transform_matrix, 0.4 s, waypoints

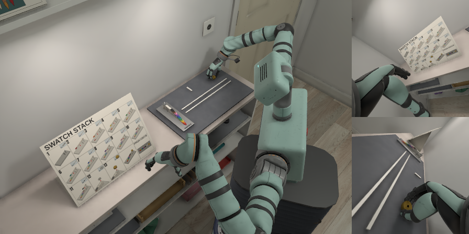R 412 -485 29, 0 0 -100, 71 71 0, 19, tips 13 22 105, 20 53 106, 5 55 105. L 420 355 329, 0 0 -100, -100 0 0, 81, tips 13 10 103, 18 -89 104, 3 -90 105. Base. Camera 235 859 1184, 19 -64 -75, -96 -29 0
right matrix: -0.707 0.707 -0.002 0.412 0.707 0.707 -0.001 -0.485 0.001 -0.002 -1.000 0.029; gripper: 0.019; thumb: 0.013 0.022 0.105; index: 0.020 0.053 0.106; middle: 0.005 0.055 0.105
left matrix: 0.000 -1.000 -0.001 0.420 -1.000 0.000 0.000 0.355 0.000 0.001 -1.000 0.329; gripper: 0.081; thumb: 0.013 0.010 0.103; index: 0.018 -0.089 0.104; middle: 0.003 -0.090 0.105
base: 0.000 0.000 0.000

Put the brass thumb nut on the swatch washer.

right matrix: -0.707 0.707 -0.001 0.420 0.707 0.707 -0.001 -0.473 0.000 -0.002 -1.000 0.090; gripper: 0.004; thumb: 0.013 0.028 0.103; index: 0.020 0.051 0.105; middle: 0.005 0.052 0.104
left matrix: 0.000 -1.000 -0.002 0.420 -1.000 0.000 0.000 0.355 0.000 0.002 -1.000 0.329
